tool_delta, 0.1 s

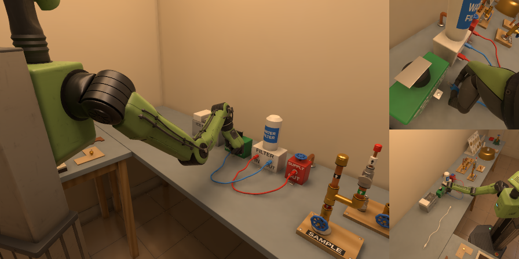R 182 524 939, -8 93 37, 71 31 -63, 2, tips 18 34 106, 18 57 108, 7 46 62, -10 43 55. Base. Camera 567, 0 40 92, 100 0 0

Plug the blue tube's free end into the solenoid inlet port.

R489479506503497484498t500506497i502492496m500500500r500500500
